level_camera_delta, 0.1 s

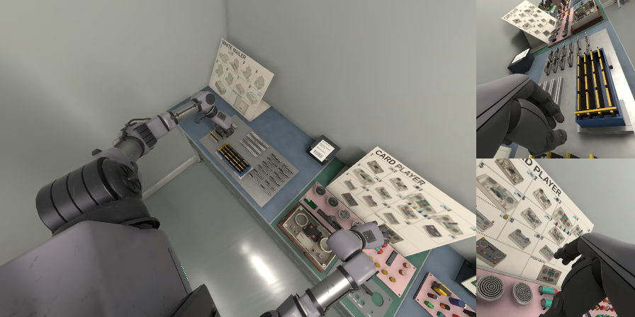R 488 730 31, 39 92 3, 89 -38 26, 96, tips 15 -12 123, 26 105 124, 5 106 125, -16 106 122, -40 102 103. L -71 772 508, 3 100 -3, -94 4 34, 9, tips 15 -35 124, 22 -59 125, 5 -59 125, -11 -40 64, -27 -38 57. Base. Camera 869, 0 90 43, 100 0 0

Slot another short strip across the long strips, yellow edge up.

R500500500 L504498535501458501501t500501500i500500500m500500500r500500501l500500501 B500500500
